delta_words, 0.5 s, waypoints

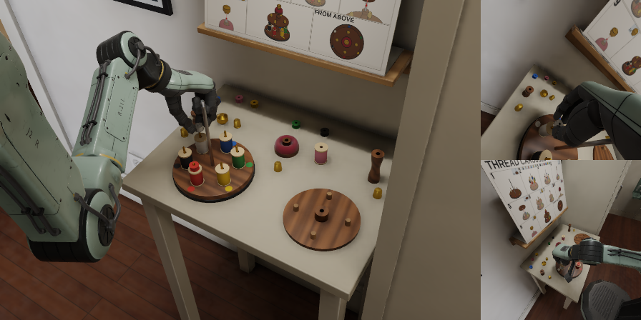R -152 697 833, 8 99 -9, 74 0 67, 13, tips 19 40 149, 30 70 150, 8 73 150, -14 51 68. Camera 800, -5 70 71, 100 8 0

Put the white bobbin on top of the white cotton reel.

R down 10 tipaway 0 close 13t499506499i500499500m500495498r500500500
